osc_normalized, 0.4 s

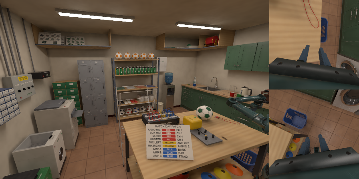R 405 -198 318, 43 6 -90, 11 -99 -1, 30. L 422 303 279, 38 14 -91, 73 -65 20, 33. Base. Camera -1444 478 862, 71 67 -23, 68 -73 -1

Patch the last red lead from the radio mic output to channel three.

[0.000, 0.000, 0.000, 0.000, 0.000, 0.000, 0.45, 0.126, 0.230, -0.141, -0.164, -0.132, 0.854, 0.41, 0.000, 0.000, 0.000]
